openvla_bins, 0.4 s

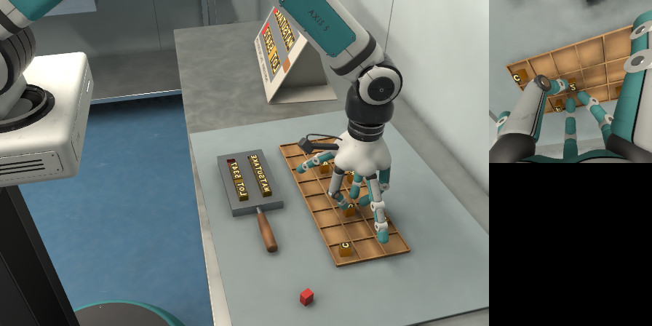R 204 68 876, 0 80 60, 85 -31 43, 24, tips 0 -20 147, 112 -36 129, 12 16 147, -12 16 146, -112 -37 130. Base. Camera 656, -4 -79 -61

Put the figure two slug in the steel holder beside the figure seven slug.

127 128 131 128 129 129 39 128 128 128 128 128 128 128 128 128 128 128 128 128 128 128 128 128 128
